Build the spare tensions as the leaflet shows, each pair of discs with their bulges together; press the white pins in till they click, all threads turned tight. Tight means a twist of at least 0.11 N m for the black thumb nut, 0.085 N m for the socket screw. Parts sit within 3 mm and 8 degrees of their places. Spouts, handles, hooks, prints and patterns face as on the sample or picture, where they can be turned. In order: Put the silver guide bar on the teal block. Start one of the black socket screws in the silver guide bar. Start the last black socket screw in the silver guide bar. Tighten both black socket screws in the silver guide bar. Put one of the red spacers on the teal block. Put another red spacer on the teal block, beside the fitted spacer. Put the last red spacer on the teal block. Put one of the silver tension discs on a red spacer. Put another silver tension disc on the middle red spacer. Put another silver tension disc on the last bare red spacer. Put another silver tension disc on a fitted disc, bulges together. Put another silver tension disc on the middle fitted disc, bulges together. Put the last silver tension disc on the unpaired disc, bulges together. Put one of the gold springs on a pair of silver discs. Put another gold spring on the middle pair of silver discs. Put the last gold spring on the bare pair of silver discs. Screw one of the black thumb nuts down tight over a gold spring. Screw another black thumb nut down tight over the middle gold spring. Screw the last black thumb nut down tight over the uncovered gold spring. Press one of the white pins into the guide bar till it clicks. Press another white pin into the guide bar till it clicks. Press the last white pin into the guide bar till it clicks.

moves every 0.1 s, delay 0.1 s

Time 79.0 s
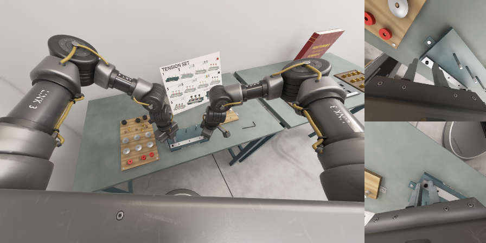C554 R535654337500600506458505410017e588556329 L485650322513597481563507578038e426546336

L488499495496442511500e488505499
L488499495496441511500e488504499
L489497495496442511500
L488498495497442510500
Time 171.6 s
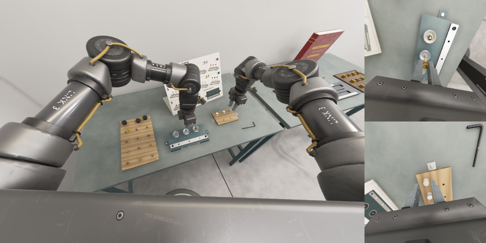C554 R583651388500600500530500405029e585558329 L507640345499600500529500404013e452545335

hold
hold
L500500499
hold
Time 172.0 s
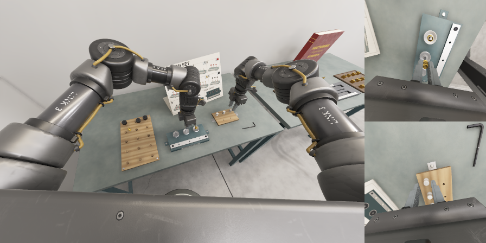C554 R583651388500600500530500405029e586558329 L508641345500600500529500404013e453547335

hold
hold
L498501500
L498503499
L498505499
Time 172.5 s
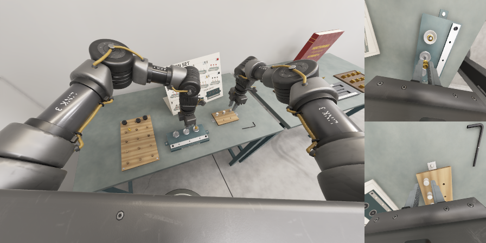C554 R583651388500600500530500405029e586558329 L507642345500600500529500404013e453547335

L499507500
L500512500e502504501
L500516500
L500516500
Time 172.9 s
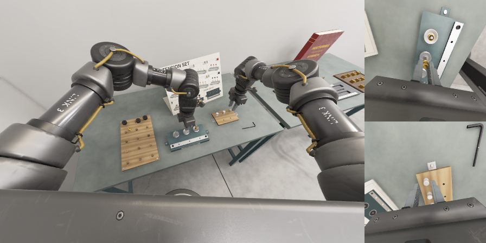C554 R583651388500600500530500405029e586558329 L507645345500600500529500404013e453549335

L500513500
L500508500
hold
hold
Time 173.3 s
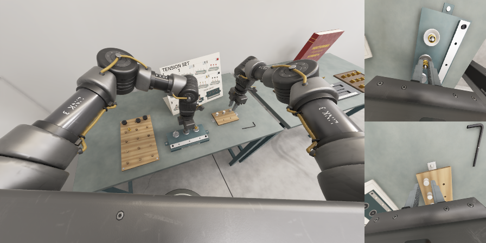C554 R583651388500600500530500405029e586558329 L507651345500600500529500404013e454553334

hold
L500500500500500500515
hold
hold
hold
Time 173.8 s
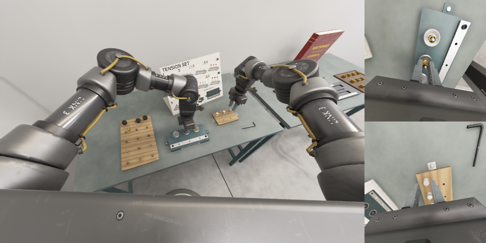C554 R583651388500600500530500405029e586558329 L507651345500600500529500404023e454553334

hold
hold
L499493500
L497481500
L488473501
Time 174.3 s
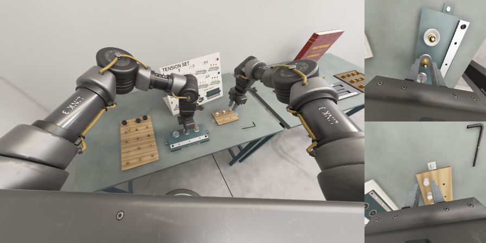C554 R583651388500600500530500405029e586558329 L507649345500600500529500404028e454552334

L473473502
L459480503
L451493503
L449502504e452497500
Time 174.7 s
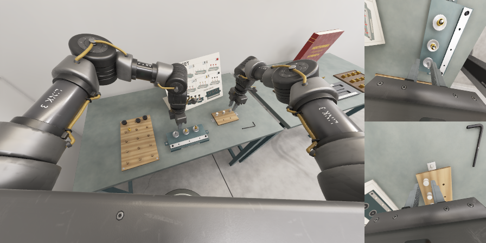C554 R583651388500600500530500405029e586558329 L494639346500600500529500404028e442545336

L448504504e454496497
L450504503e454496495
L449504503500499500500
L449504504
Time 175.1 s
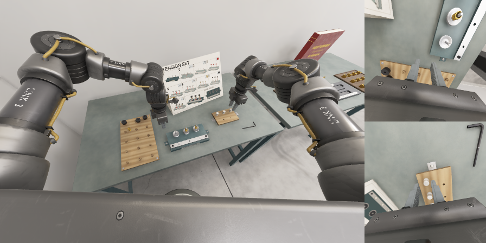C554 R583650388500600500530500405029e586558329 L473640347500600500529500404028e422543335

L448505504
L449504504
L449504504e461498485
L449504504
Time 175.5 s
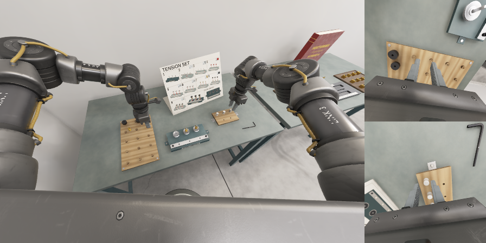C554 R583651388500600500530500405029e586558329 L451642349500600500530500404028e403544330

L449504503
L449506503
L450507504
L461512503
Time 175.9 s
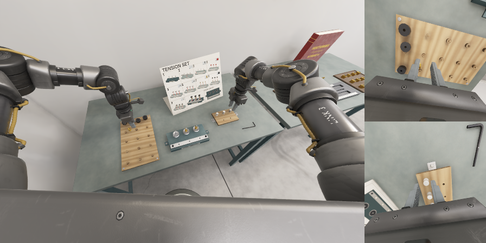C554 R583651388500600500530500405029e586558329 L430645351500600500530500404028e387544323

L479519502e492509495
L494518501
L500509500
hold
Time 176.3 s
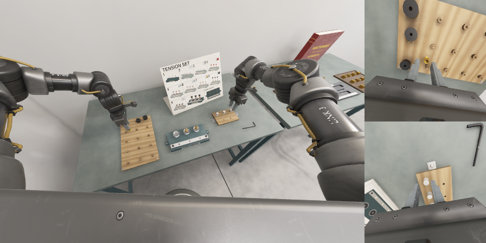C554 R583651388500600500530500405029e586558329 L421651352500600500530500404028e382548319

hold
hold
L500500500
L501501500
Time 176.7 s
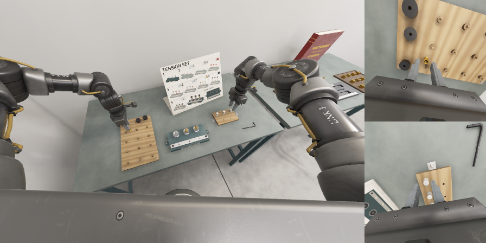C554 R583651388500600500530500405029e586558329 L421651352500600500530500405028e382548319

L500507499
L500514497
L499515497
L499512499
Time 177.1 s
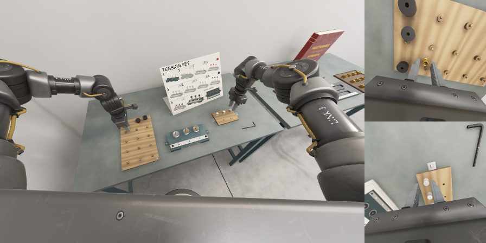C554 R583651388500600500530500405029e586558329 L421655351500600500530500404028e382550319

L500507500
hold
hold
hold
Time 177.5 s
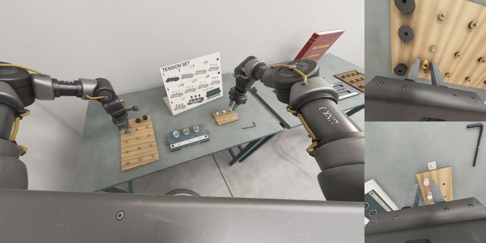C554 R583651388500600500530500405029e586558329 L421658351500600500530500404028e382552320

L500500499500501500472
hold
hold
hold
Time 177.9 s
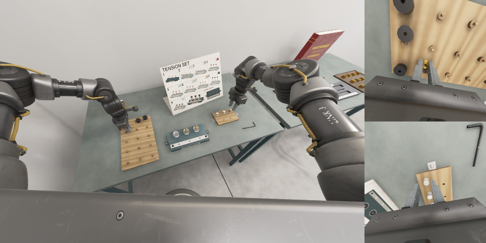C554 R583651388500600500530500405029e586558329 L421658351500600500529500404014e382552320

L501498500
L508490499
L518482497
L533481495
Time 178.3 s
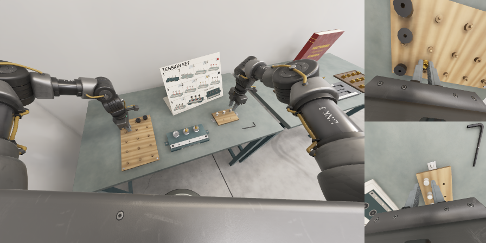C554 R583651388500600500530500405029e586558329 L423655350500600500529500404013e383552320

L547484493e528490517
L553487492e537491520
L553488492
L553487492
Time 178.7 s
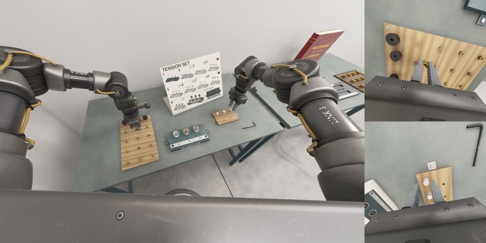C554 R583651388500600500530500405029e586558329 L442649347500600500529500404013e393547326

L553487492
L552487492
L552488492e545493512
L553487492
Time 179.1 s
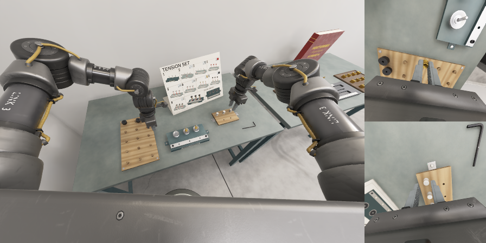C554 R583650388500600500530500405029e586558329 L465643344500600500529500404013e410546332

L553487492
L550488492
L544490493
L530497495
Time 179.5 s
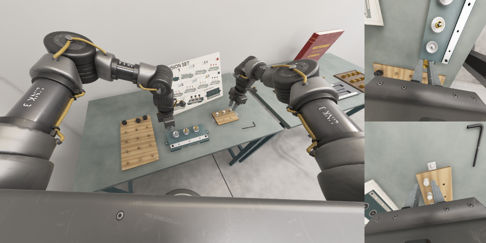C554 R583651388500600500530500405029e586558329 L486638341500600500529500404013e429543336

L515505498
L504510500
L500509500
L499506500
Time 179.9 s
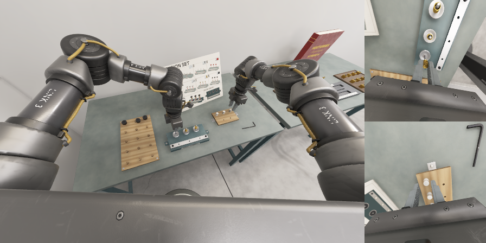C554 R583651388500600500530500405029e586558329 L492640340500600500529500404013e437545336

hold
hold
hold
L499501500
L499502500
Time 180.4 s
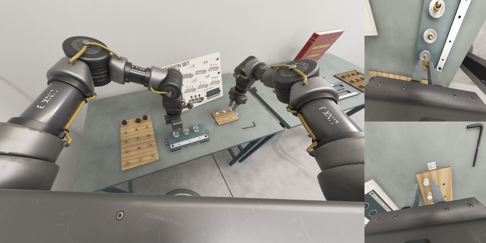C554 R583651388500600500530500405029e586558329 L492641340500600500529500404013e437546336

L499504500
L500507500e503500500
L500512500e503506500
L500515500e502512500
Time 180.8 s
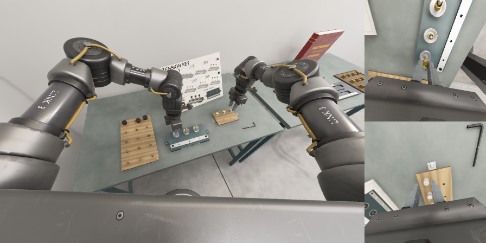C554 R583651388500600500530500405029e586558329 L492643340500600500529500404013e438547336

L500516500e501512501
L500514500
hold
L500502500
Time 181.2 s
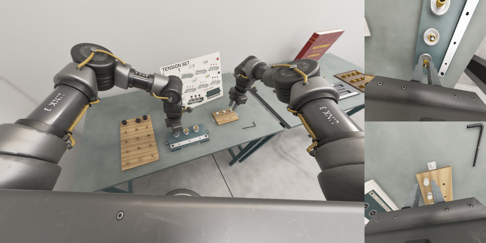C554 R583650388500600500530500405029e586558329 L492649340500600500529500404013e439551336

hold
hold
L499500500500500500530
hold
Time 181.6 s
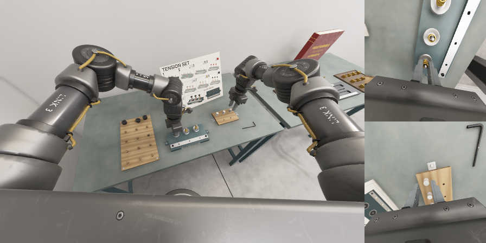C554 R583650388500600500530500405029e586558329 L492650340500600500529500404013e439551336

hold
hold
hold
hold
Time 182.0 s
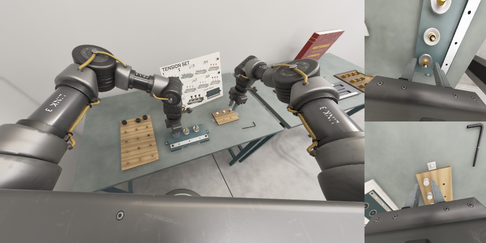C554 R583650388500600500530500405029e586558329 L492650340500600500529500404043e438551336

L500498500
L498487501
L493476505
L479477513
L465486522
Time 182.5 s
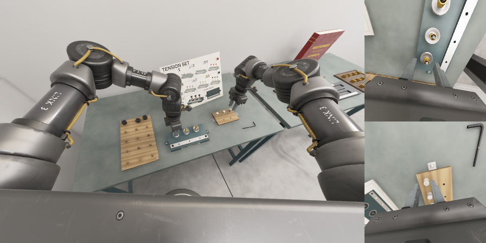C554 R583650388500600500530500405029e586558329 L490645341500600500529500404043e436548336

L456496528
L454502530e467496496
L454505530e469497495
L456505529e472500495
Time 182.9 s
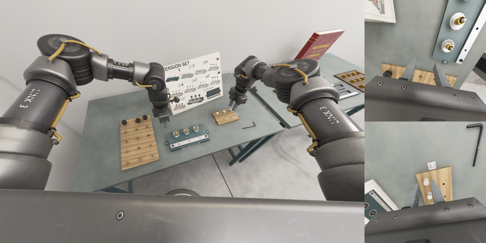C554 R583650388500600500530500405029e586558329 L474642352500600500529500404043e423544335

L455505529501499501500e475502495
L454505530e478501495
L454506529e481503495
L457506528e485504496
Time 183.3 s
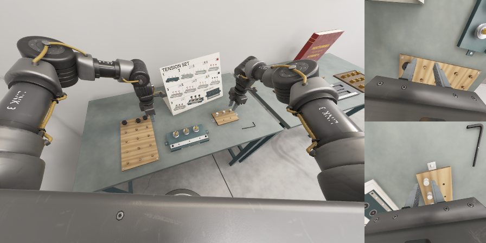C554 R583651388500600500530500405029e586558329 L455645364500600500529500404043e412545333

L470512520e492509498
L484517510e497511501
L495513503
hold
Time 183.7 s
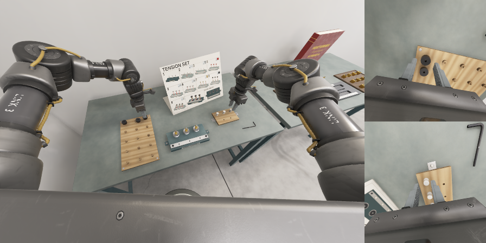C554 R583651388500600500530500405029e586558329 L442649373500600500530500404043e408548332

hold
hold
L500507497
L501515495500500499500
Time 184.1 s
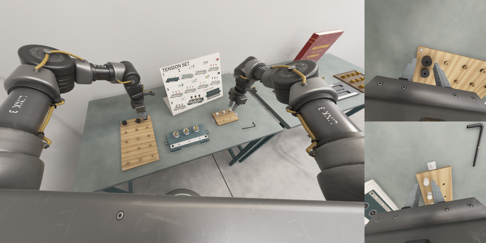C554 R583651388500600500530500405029e586558329 L442651373500600500529500404043e408549332

L501517496
L500513499
hold
L500502500
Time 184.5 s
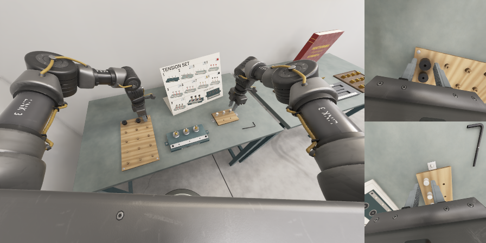C554 R583651388500600500530500405029e586558329 L442657372500600500530500404043e408554332

hold
hold
L500500500500500500460
L500500500500500500460
L500500499500500500460
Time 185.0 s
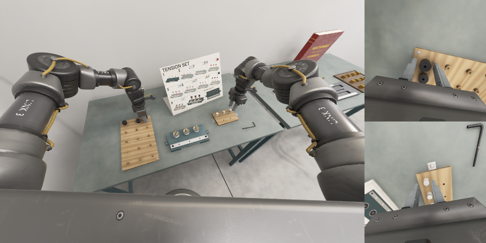C554 R583651388500600500530500405029e586558329 L442658372500600500529500404043e408554332

L500499499500500500461
hold
hold
L501498500
L503487499500499500500
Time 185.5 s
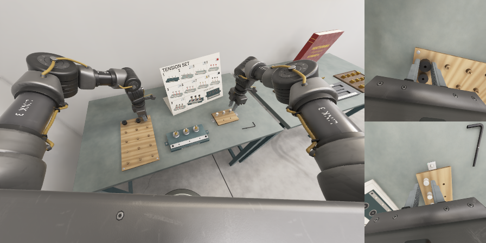C554 R583651388500600500530500405029e586558329 L442657372500600500530500404029e408554332

L509474498500497500500
L525471493500491500500
L541476488500486500500e519486505
L550485485499484500500
